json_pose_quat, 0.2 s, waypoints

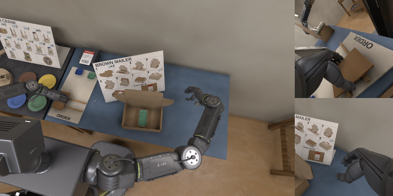R 548 -461 191, -7 50 -86, 97 25 7, 28, tips 13 19 104, 18 60 105, 4 60 105, -10 60 103, -23 62 92. L 372 328 35, 12 -1 -99, 6 100 0, 70, tips 13 2 104, 18 -81 105, 3 -81 105, -11 -81 102, -24 -77 91. Base. Camera 133 -323 1098, 35 8 -93, 25 -97 1
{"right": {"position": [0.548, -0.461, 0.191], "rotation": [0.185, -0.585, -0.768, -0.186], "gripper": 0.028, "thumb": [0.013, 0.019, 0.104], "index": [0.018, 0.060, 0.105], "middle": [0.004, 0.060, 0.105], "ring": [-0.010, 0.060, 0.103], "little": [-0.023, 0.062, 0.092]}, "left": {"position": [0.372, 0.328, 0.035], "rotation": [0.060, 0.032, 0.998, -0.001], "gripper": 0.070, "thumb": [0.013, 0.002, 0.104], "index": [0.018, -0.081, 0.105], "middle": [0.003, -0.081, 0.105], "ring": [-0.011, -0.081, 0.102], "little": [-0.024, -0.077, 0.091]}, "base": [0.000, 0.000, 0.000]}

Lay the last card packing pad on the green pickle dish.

{"right": {"position": [0.547, -0.461, 0.191], "rotation": [0.183, -0.581, -0.771, -0.185], "thumb": [0.013, 0.020, 0.105], "middle": [0.003, 0.060, 0.105]}, "left": {"position": [0.365, 0.275, 0.105], "rotation": [0.053, 0.032, 0.998, -0.002], "gripper": 0.056, "thumb": [0.013, -0.014, 0.105], "index": [0.017, -0.072, 0.106], "middle": [0.003, -0.077, 0.105], "ring": [-0.010, -0.079, 0.102], "little": [-0.024, -0.076, 0.092]}, "base": [0.000, 0.001, 0.000]}
